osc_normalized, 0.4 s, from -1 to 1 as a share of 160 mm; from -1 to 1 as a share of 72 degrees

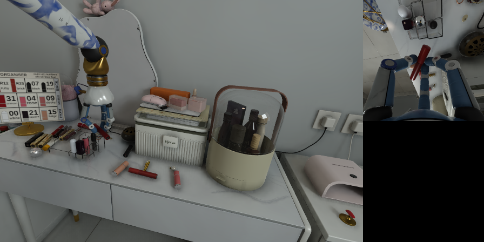R 564 7 125, 0 0 -100, 100 -7 0, 12, tips 0 -23 147, 11 6 143, -4 6 146. Base. Camera 370 -594 419, 63 67 -39, 75 -65 9

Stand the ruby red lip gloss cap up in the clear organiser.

[-0.207, -0.240, -0.003, 0.000, 0.003, 0.526, 1.00, 0.000, 0.000, 0.000, 0.000, 0.000, 0.000, 0.000, 0.000, 0.000, 0.000, 0.000, 0.000]
